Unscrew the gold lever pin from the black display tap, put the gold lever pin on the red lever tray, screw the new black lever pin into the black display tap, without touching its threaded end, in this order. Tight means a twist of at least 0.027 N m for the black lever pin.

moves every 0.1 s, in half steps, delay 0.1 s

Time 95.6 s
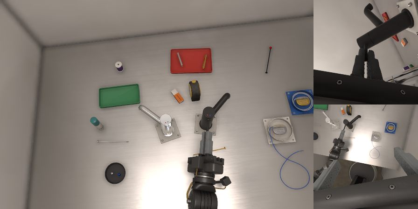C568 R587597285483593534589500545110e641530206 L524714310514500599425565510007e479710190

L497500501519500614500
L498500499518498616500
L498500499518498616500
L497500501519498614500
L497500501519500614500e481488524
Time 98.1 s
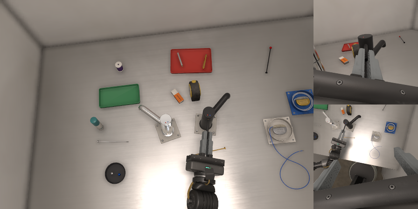C568 R587597285483593534589500545110e641530206 L524714310514500599593533487006e462697215

L498500499501498498510
hold
hold
hold
L502498501499500497500
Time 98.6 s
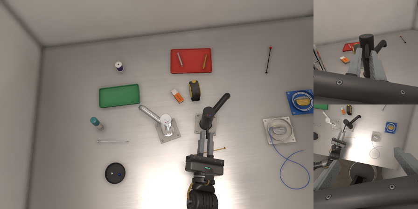C568 R587597285483593534589500545110e641530206 L523714310513500599594533488016e462698215

L504498502494502467500
L502500501488502425500e501504494
L501500498484500395500
L500500500483500386500
L501500498481500386500
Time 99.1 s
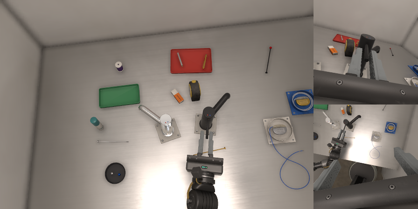C568 R587597285483593534589500545110e641530206 L523714310513500599597482487016e462698213

L500500500481500386500e504506484
L501500498481502386500
L500500500481500386500
L500502500481500386500
L500500500482500384500
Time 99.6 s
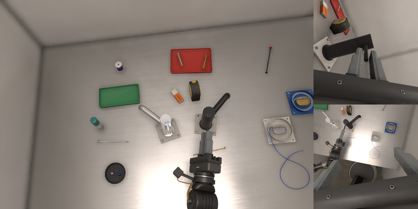C568 R587597285483593534589500545110e641530206 L524714310513500599539408495016e464701209

L500500500482500384500e508510482
L500500500482502384500
L500500500482502384500
L500500500481500386500
L501498498481500386500e513510479
